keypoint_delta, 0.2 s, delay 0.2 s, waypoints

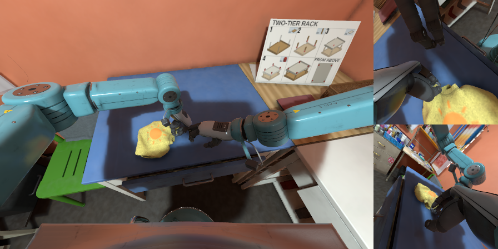R 45 421 223, -29 95 12, -88 -31 35, 37, tips 15 21 124, 21 73 125, 4 72 125. L -51 483 294, -45 88 -12, -86 -47 -22, 0, tips 16 -45 121, 19 -57 124, 3 -55 123. Base. Head 0 55. Camera 1289, 0 82 57, 100 0 0

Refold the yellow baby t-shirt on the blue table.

R500500500503502499495499502t500500500m500500499 L501496502t502478488i501521491m501507497 B500500500 E496499
